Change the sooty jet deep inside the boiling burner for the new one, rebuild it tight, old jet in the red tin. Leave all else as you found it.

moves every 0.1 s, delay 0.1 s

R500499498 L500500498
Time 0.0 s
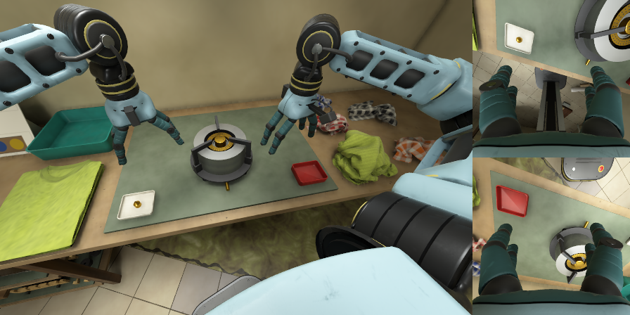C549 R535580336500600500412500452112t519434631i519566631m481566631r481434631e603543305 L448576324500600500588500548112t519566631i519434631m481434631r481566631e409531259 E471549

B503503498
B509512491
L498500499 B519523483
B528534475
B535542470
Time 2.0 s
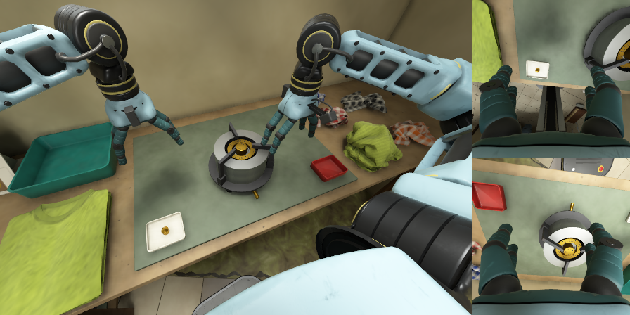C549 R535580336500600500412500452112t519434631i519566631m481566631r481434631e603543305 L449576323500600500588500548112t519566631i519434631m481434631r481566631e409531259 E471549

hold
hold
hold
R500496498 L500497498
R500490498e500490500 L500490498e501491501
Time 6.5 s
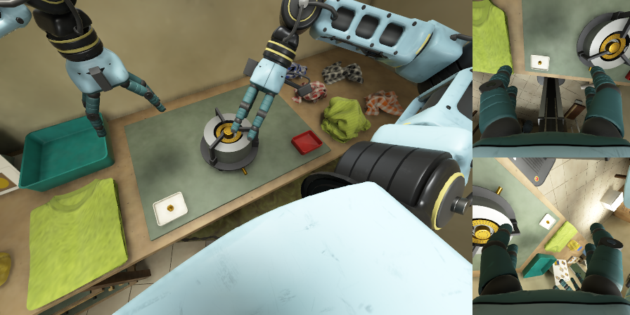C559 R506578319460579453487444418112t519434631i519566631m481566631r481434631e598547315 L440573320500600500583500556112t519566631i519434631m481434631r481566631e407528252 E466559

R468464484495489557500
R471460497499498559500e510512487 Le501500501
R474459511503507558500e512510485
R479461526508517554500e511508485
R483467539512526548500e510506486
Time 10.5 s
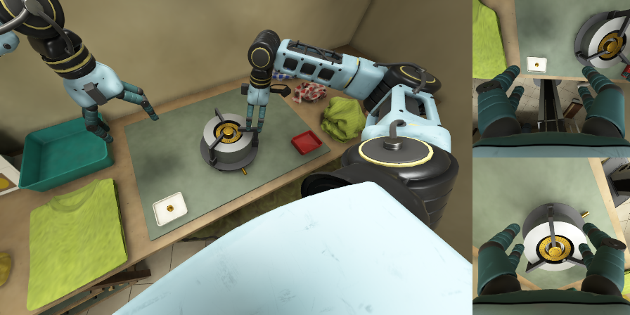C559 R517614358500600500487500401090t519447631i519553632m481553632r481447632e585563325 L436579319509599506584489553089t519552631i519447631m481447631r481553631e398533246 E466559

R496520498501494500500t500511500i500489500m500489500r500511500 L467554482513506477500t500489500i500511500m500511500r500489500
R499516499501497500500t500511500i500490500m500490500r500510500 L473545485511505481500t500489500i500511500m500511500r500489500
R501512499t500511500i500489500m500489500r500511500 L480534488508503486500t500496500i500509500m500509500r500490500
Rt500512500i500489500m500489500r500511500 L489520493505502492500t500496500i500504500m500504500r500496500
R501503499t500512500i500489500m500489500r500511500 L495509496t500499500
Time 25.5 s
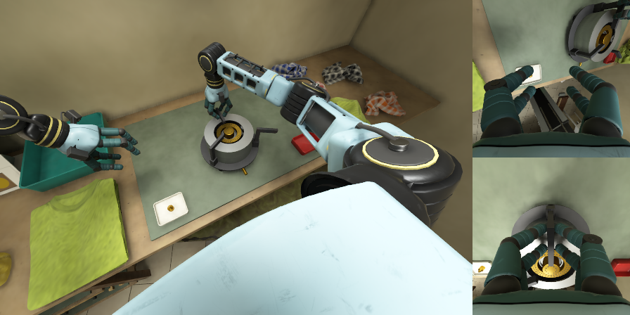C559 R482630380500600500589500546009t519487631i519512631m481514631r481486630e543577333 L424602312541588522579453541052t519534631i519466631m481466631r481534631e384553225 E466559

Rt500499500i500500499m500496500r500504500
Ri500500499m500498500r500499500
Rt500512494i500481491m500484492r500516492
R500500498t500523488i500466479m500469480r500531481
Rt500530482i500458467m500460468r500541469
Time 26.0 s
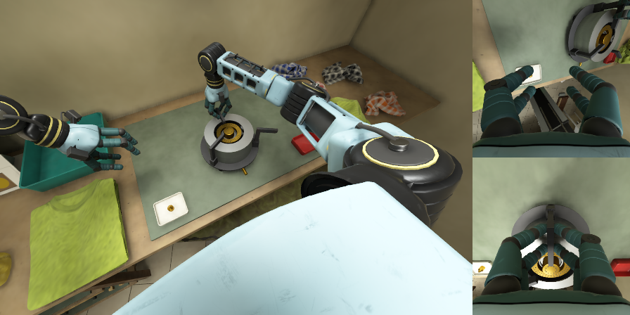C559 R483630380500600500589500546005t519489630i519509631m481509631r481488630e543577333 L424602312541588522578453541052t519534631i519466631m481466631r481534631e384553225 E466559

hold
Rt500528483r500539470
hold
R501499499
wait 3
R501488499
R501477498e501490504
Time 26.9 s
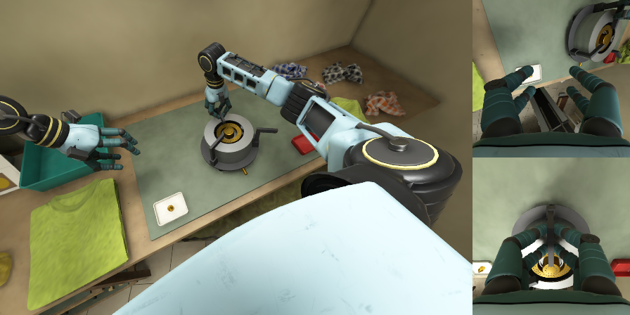C559 R482630380500600500589500546003t519490630i519509631m481509630r481490630e543577333 L424602312541588522579453541052t519534631i519466631m481466631r481534631e384553225 E466559

R501467498e501486506
R501464498500498500500
R501466500499489500500
R502472503499477499500
R503482505498460499500
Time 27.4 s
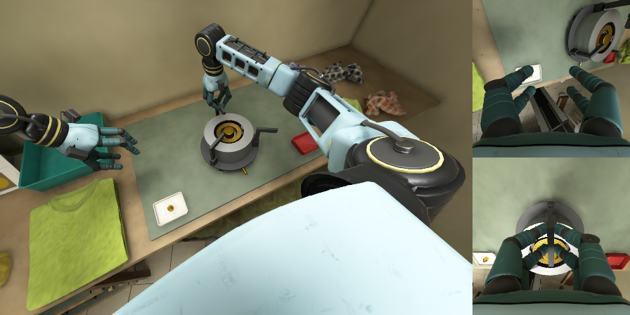C559 R483617380500600500585500552003t519490630i519509631m481509630r481490630e544572335 L424602312541588522579453541052t519534631i519466631m481466631r481534631e384553225 E466559

R504491507498446498500
R504497508498437498500
R504499508499434498500
R503499508500432499500
R501500508501432500500e496491502
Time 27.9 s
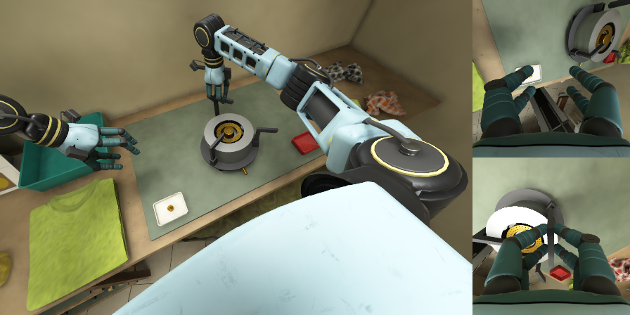C559 R484614384504600499522500598003t519490630i519509631m481509630r481490630e541568335 L424602312541588522579453541052t519534631i519466631m481466631r481534631e384553225 E466559

R499500507500432500500e496490501
R498500507500432500500
R496501506500432500500
R494500506500432500500
R493501504501432501500
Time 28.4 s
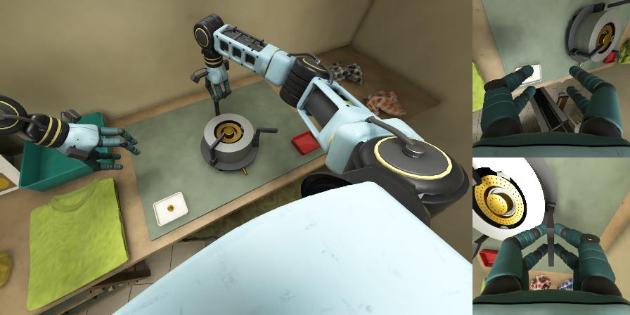C559 R483615388503600502431500572003t519490630i519509631m481509630r481490630e540565336 L424602312541588522579453541052t519534631i519466631m481466631r481534631e384553225 E466559

R493501503501432502500
R496504502501432507500
R499506502500435511500
R502507502499444513500
R503506502498456512500
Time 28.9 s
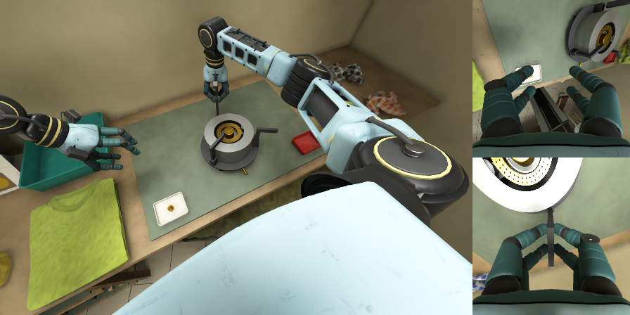C559 R481618389492600501402492484003t519490630i519509631m481509630r481490630e541566336 L424602312541588522578453541052t519534631i519466631m481466631r481534631e384553225 E466559

R502503501499473508500
R501501499499487504500
hold
hold
hold
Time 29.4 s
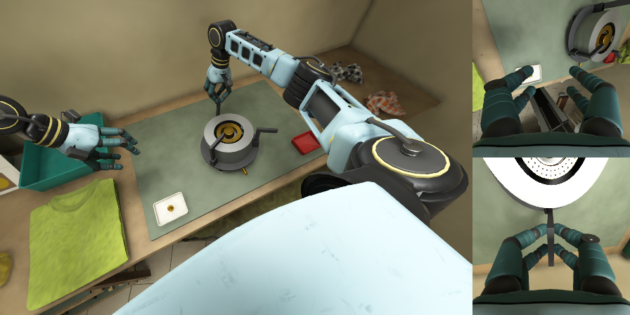C559 R481619390483598495413483455003t519490630i519509631m481509630r481490630e543567336 L424602312541588522579453541052t519534631i519466631m481466631r481534631e384553224 E466559

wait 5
R501499498500499501500
R501501497499499501500
R502502497i500459466m500462470
R503502498499500501500
R503502499
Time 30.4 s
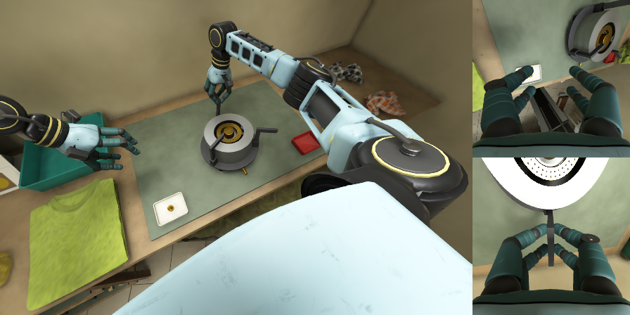C559 R481620390482598494413482454003t519490630i519509631m481509630r481490630e543567336 L424602312541588522579453541052t519534631i519466631m481466631r481534631e384553224 E466559

R504502500
R504502500
R504501500
R502501499501500499500
R499502497502500498500e495496502
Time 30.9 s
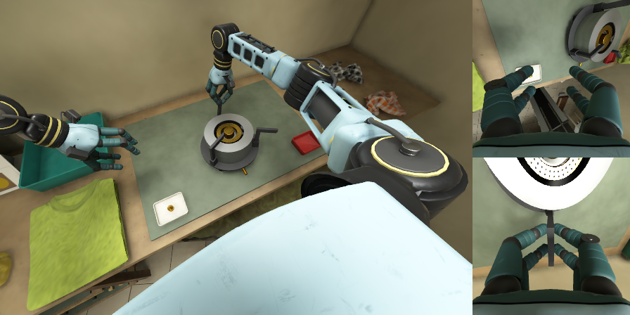C559 R482621390482598494413481454003t519490630i519509631m481509630r481490630e543568336 L424602312541588522579453541052t519534631i519466631m481466631r481534631e384553224 E466559

R496502496502500496500
R495502496502500496500
R495502496502500496500
R496503495502500496500
R496503495503500496500
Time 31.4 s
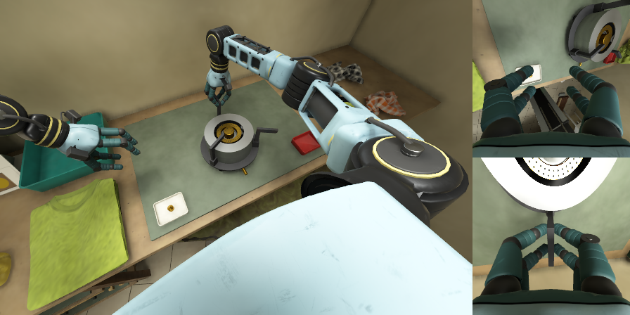C559 R481623390487599497412487454003t519490630i519509631m481509630r481490630e542567336 L424602312541588522579453541052t519534631i519466631m481466631r481534631e384553225 E466559

R496503496503500496500
R496503496503500496500
R496503496502500496500
R496503496502500496500
R497504496502500496500
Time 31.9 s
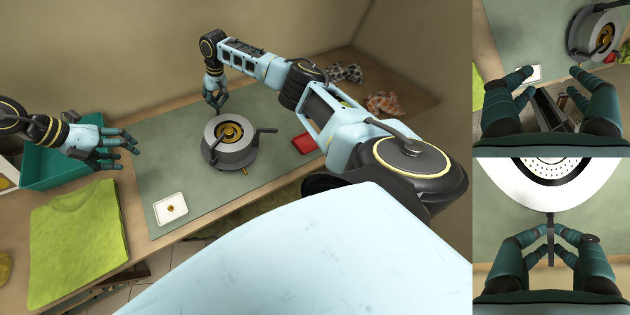C559 R479625388493600500412494454003t519490630i519509631m481509630r481490630e539567336 L424602312541588522579453541052t519534631i519466631m481466631r481534631e384553225 E466559

R498504497
R498505497501500498500
R499505497501500498500
R500505498
R501505498
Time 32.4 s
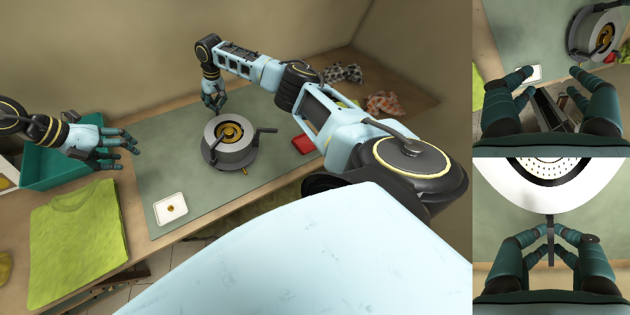C559 R478627388497600502411498454003t519490630i519509631m481509630r481490630e537568335 L424602312541588522579453541052t519534631i519466631m481466631r481534631e384553224 E466559

R501505499
R501505498t500515493i500476486m500478488r500522488
Rt500499500i500499500m500501500r500501500
Rt500498500i500502500m500502500r500498500
Rt500496500i500504500m500504500r500496500
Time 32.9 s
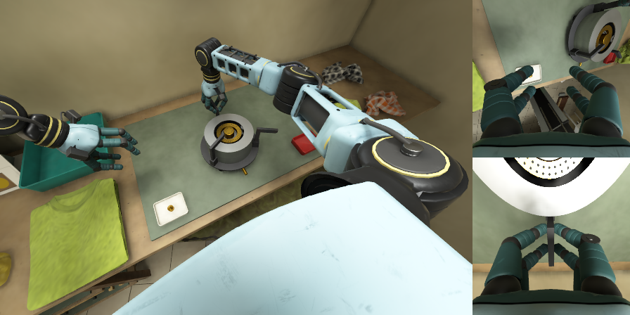C559 R478630388497600502411499454006t519488630i519510631m481511631r481488631e536569335 L424602312541588522579453541052t519534631i519466631m481466631r481534631e384553225 E466559

Rt500494500i500508500m500507500r500494500
Rt500494500i500508500m500507500r500493500
Rt500497500r500496500
Rt500499501i500502500
hold
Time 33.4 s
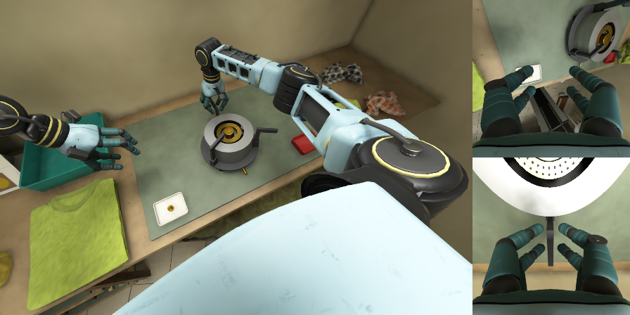C559 R478630388497600502411499454021t519481631i519519631m481519631r481481631e536569335 L424602312541588522578453541052t519534631i519466631m481466631r481534631e384553225 E466559

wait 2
R501486499
R501474496500502500500t500498500i500502500m500501500r500498501
R501467481500511500500
R503471462499522500500m500501500r500498500
R504483445499533500500m500501500r500499500
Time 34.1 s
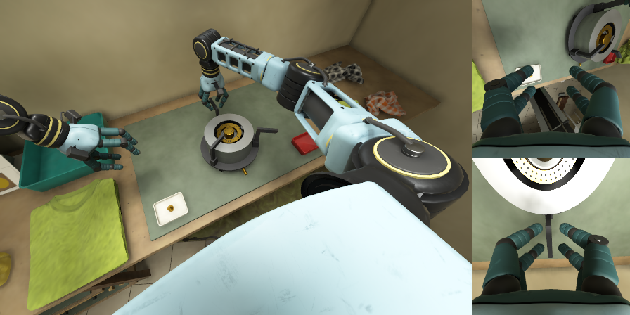C559 R478622385497600503409499459024t519480631i519520631m481520631r481480631e539567335 L424602312542588522578453541052t519534631i519466631m481466631r481534631e385553225 E466559

R505495436498539499500
R505504431498542499500e528512496
R504507430497543499500
R504508430497543500500
R504508433497541500500
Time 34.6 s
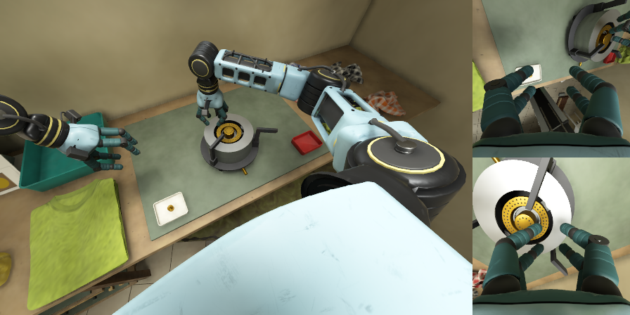C559 R479621359499600503401499514025t519479631i519521631m481521631r481480631e552571335 L424602312542588522578453541052t519534631i519466631m481466631r481534631e384553225 E466559

R504507444498535500500
R503505457498526500500
R502503474498516500500
R501501487
hold
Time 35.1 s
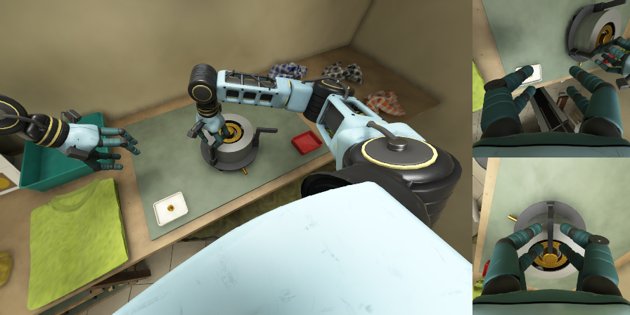C559 R480623340500600501415499553025t519479631i519521631m481521631r481480631e557576333 L424602312541588522578453541052t519534631i519466631m481466631r481534631e384553225 E466559

hold
hold
R500506499
R500512499
R500517499
R500518500
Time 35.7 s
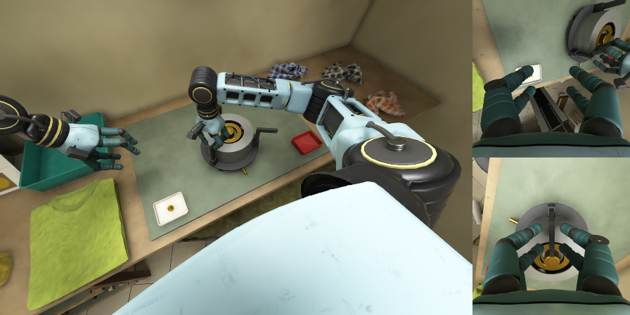C559 R480625340500600500416500554025t519479631i519521631m481521631r481480631e557576333 L424602312541588522579453541052t519534631i519466631m481466631r481534631e384553225 E466559

R501513499
R501508499
hold
hold
hold
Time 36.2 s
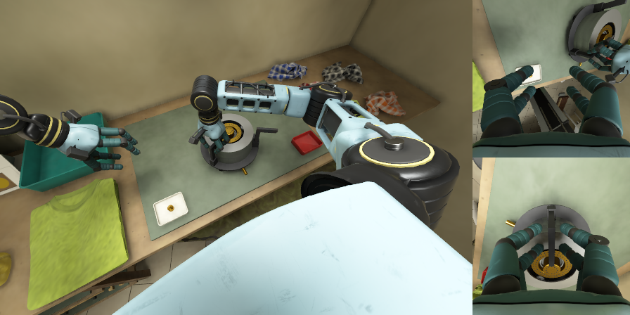C559 R480630340500600500415500553025t519479631i519521631m481521631r481480631e557578332 L424602312541588522579453541052t519534631i519466631m481466631r481534631e384553225 E466559

Rt500506500i500495500m500495500r500505500
hold
Rt500506500i500495500m500495500r500505500
Rt500506500i500495500m500495500r500505500
Rt500506500i500495500m500495500r500505500
Rt500506500i500495500m500495500r500505500
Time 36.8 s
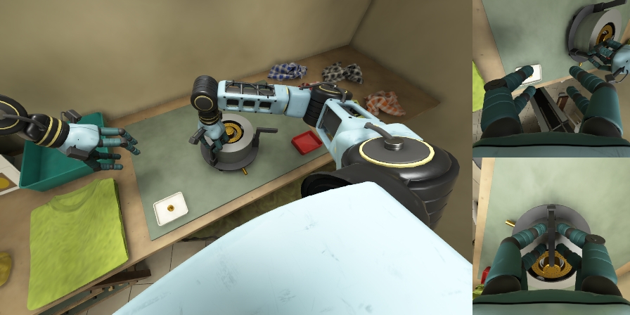C559 R480630340500600500416500553012t519487631i519515631m481515631r481485631e557578332 L424602312541588522578453541052t519534631i519466631m481466631r481534631e384553225 E466559

Ri500494500m500495500r500505500
Rt500500499i500499500m500499500r500505500
Rt500512494i500482492m500483492r500516492
Rt500523487i500467479m500468480r500531480
Rt500531480i500458466m500458467r500540467
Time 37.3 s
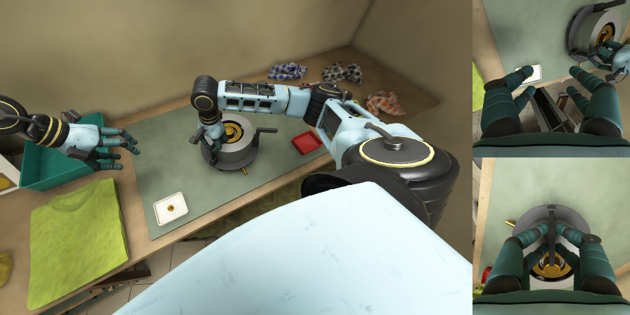C559 R480630340500600500416500553006t519490631i519512632m481512631r481490632e557578332 L424602312541588522579453541052t519534631i519466631m481466631r481534631e384553225 E466559

Rt500529481i500459467r500539469
Rr500538469
Rm500460468
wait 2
R501488499
R501477499
R500467499
R500464499500498500500
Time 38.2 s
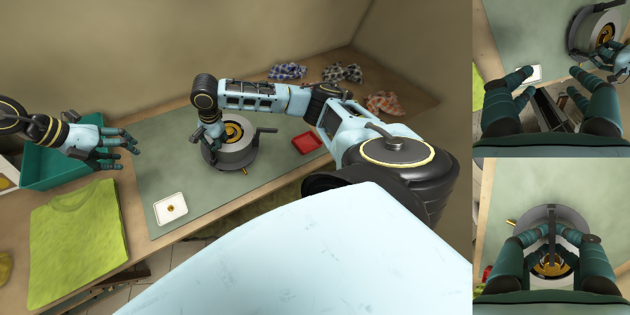C559 R481627340500600500416500554003t519492630i519511631m481510631r481491631e557577332 L424602312541588522578453541052t519534631i519466631m481466631r481534631e384553225 E466559

R498467499501489499500
R496472499501477499500
R493482499502460499500e490489505
R492491498503446499500e492491504
R491497498503437500500e493490504
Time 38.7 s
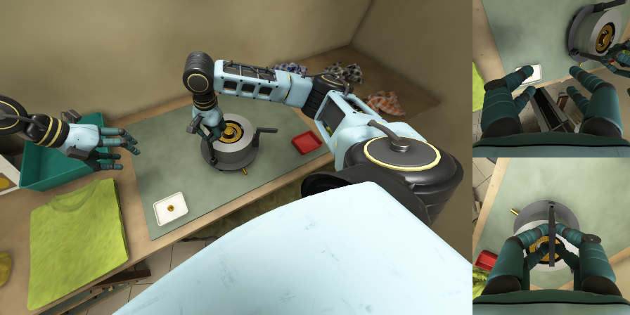C559 R479615340500600501406500533003t519492630i519511631m481510631r481491631e555573334 L424602312541588522579453541052t519534631i519466631m481466631r481534631e384553225 E466559

R491500497502434500500
R491501496501433500500
R492501494500432500500
R494501493500432500500
R495500492500432500500
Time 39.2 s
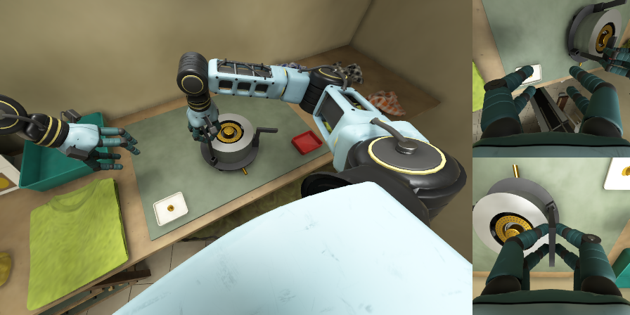C559 R475615339498600503417500444003t519492630i519511631m481510631r481491631e553570335 L424602312541588522579453541052t519534631i519466631m481466631r481534631e384553225 E466559

R496500491500432500500
R498501490501432500500
R500501489501432500500
R503502488502432500500e503495501
R507504487506433502500e511495500
